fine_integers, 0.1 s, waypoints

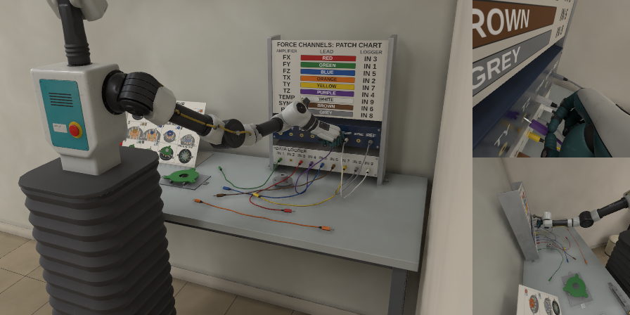R 622 -600 157, 42 -12 -90, 4 -99 15, 0, tips 17 37 106, 19 53 109, 7 45 64, -10 42 57, -22 41 52. Base. Camera -933 -920 736, 84 40 -36, 41 -91 -5
62238,-59996,15691,29337,1132,6419,0,1723,3686,10642,1913,5313,10890,680,4497,6432,-1006,4230,5715,-2170,4113,5180,0,0,0

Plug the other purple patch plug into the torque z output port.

62206,-59857,16557,29220,1140,7072,0,1783,4146,10464,1997,4802,10559,675,4503,6376,-1034,4247,5645,-2184,4099,5189,3,95,2
